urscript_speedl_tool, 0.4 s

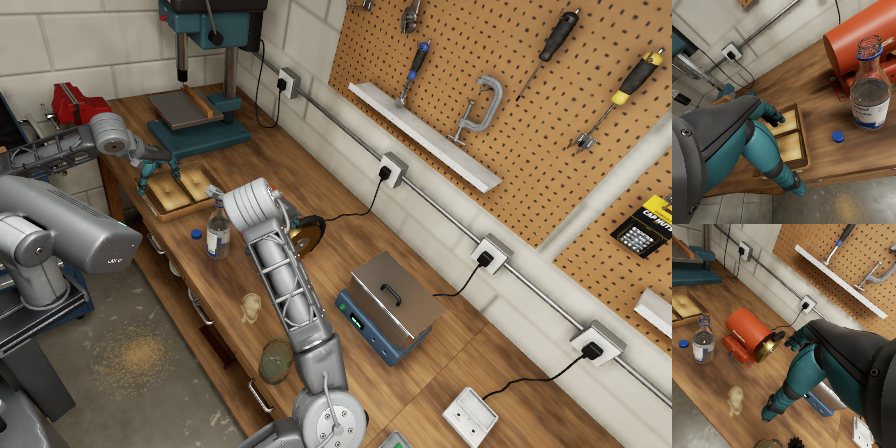R 7 634 569, -4 100 9, 51 -5 86, 96, tips 15 -12 123, 21 106 124, 4 106 125, -13 107 122. L -308 803 845, 0 100 -1, -55 -1 -83, 96, tips 15 11 123, 24 -104 125, 6 -106 125, -10 -40 66. Base. Camera 1002, 18 70 70, 97 -24 0

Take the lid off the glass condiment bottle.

speedl(in_tool([0.065, 0.012, 0.115, -0.18, 0.55, 0.26]), a=5) # right
rq_move(0) # right
set_thumb([0.000, 0.002, 0.000]) # right
set_index([0.000, -0.002, 0.000]) # right
set_middle([0.000, 0.000, 0.000]) # right
set_ring([0.000, -0.002, 0.000]) # right
speedl(in_tool([0.047, -0.030, 0.070, -0.01, 0.01, 0.00]), a=5) # left
rq_move(22) # left
set_thumb([0.000, -0.011, 0.002]) # left
set_index([0.000, 0.005, -0.002]) # left
set_middle([-0.001, 0.012, -0.002]) # left
set_ring([0.000, 0.000, 0.000]) # left
set_base([0.000, 0.000, 0.000])
